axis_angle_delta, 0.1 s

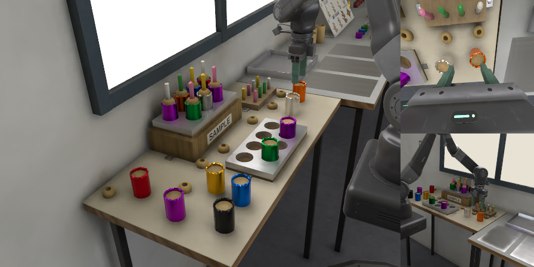R 439 -323 106, 0 1 -100, 0 -100 -1, 64. Base. Camera 60 863 607, 48 -72 -50, -85 -52 -7

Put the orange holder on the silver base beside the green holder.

position: 0.7 -2.7 -0.9; rotation: -0.96 -0.23 -0.15 0.3
base: 0.0 0.0 0.0
